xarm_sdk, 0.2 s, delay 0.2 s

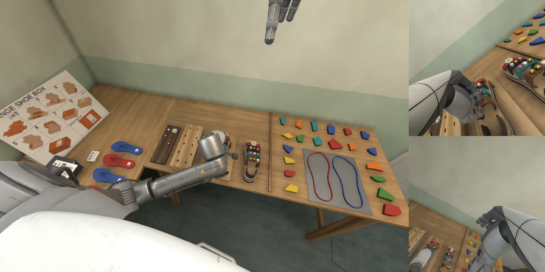R 545 69 623, 0 0 -100, 100 0 0, 104, tips 9 -10 133, 25 112 135, 7 113 135, -11 113 131. L 555 155 97, 7 2 -100, -98 -17 -7, 13, tips 16 -36 134, 26 -66 136, 7 -65 136, -11 -47 60. Base. Head 24 52. Camera 124 32 762, 56 25 -79, 41 -91 0
right.set_servo_cartesian([545.3, 69.0, 622.6, -179.9, 0.1, 90.0])
right.set_gripper_position(850)
right.move_thumb(8.8, -10.0, 133.1)
right.move_index(24.9, 112.2, 134.9)
right.move_middle(6.5, 112.7, 135.3)
right.move_ring(-11.4, 113.1, 131.3)
left.set_servo_cartesian([554.5, 154.6, 96.8, -176.0, 0.7, -80.3])
left.set_gripper_position(106)
left.move_thumb(16.2, -36.2, 134.3)
left.move_index(25.8, -65.7, 135.5)
left.move_middle(7.2, -65.1, 135.7)
left.move_ring(-11.4, -46.6, 60.3)
base.move(0.0, 0.0, 0.0)
head.move(24.2, 51.7)

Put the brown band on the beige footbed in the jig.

right.set_servo_cartesian([545.3, 69.1, 622.6, -179.8, 0.1, 90.0])
left.set_servo_cartesian([554.5, 154.8, 96.3, -176.0, 0.7, -80.3])
left.set_gripper_position(144)
left.move_thumb(15.9, -33.7, 133.7)
left.move_index(25.8, -67.8, 135.4)
left.move_middle(7.1, -67.5, 136.0)
left.move_ring(-11.4, -46.1, 60.2)
